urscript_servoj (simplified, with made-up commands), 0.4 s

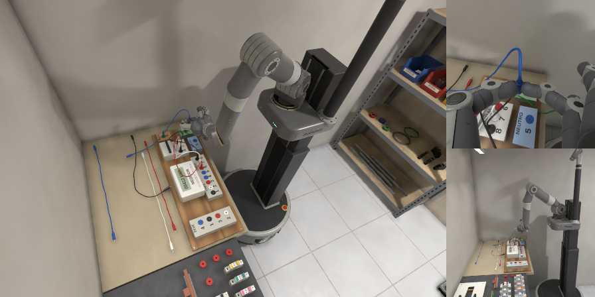R joints -24 49 -14 131 113 -64 106, 466 -182 1076, 17 -89 -43, -98 -18 -2, 4, tips 0 -16 159, 30 94 176, 0 11 161, -30 94 177. Torso joints 970. Base. Camera 774 674 1952, -34 -55 -76, -91 41 11
servoj([-0.4103, 0.8489, -0.2360, 2.2794, 1.9642, -1.1111, 1.8463])
rq_move(249)
set_thumb([0.000, -0.016, 0.159])
set_index([0.030, 0.094, 0.176])
set_middle([0.000, 0.011, 0.161])
set_ring([-0.030, 0.094, 0.177])
set_torso([0.970])
set_base([0.000, 0.000, 0.0000])

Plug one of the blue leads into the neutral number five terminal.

servoj([-0.4210, 0.9087, -0.2343, 2.3004, 1.9258, -1.0944, 1.9349])
rq_move(255)
set_thumb([0.000, -0.007, 0.153])
set_middle([0.000, -0.003, 0.152])
set_ring([-0.030, 0.094, 0.176])
set_torso([0.963])
set_base([0.000, 0.000, 0.0001])
